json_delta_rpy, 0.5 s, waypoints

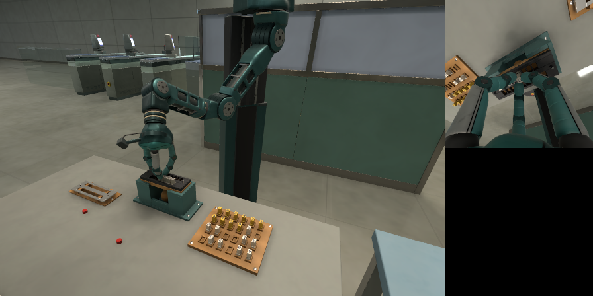R 337 -477 126, 0 0 -100, -97 24 0, 10, tips 0 -14 152, 11 6 153, -11 6 153. Base. Camera 938 -493 486, -85 30 -43, 33 94 2

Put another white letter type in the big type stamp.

{"arm": {"position": {"x": 0.1, "y": 0.0, "z": -0.2}, "grip": 0.11, "thumb": {"thumb_x": 0.0, "thumb_y": -4.0, "thumb_z": 0.2}, "index": {"index_x": 2.6, "index_y": 1.4, "index_z": 0.4}, "middle": {"middle_x": -2.6, "middle_y": 1.3, "middle_z": 0.4}}, "base": {"forward": 0.1, "left": 0.0, "turn_left": 0.1}}
